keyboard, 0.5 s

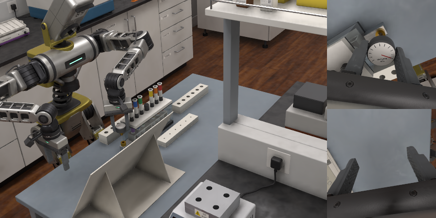R -452 950 1265, 0 100 0, -79 0 61, 80. L -238 945 1473, 0 100 0, -98 -1 -18, 43. Base. Camera 1071, -3 51 86, 100 7 0

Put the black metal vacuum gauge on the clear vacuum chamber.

L> d1 f3 x9
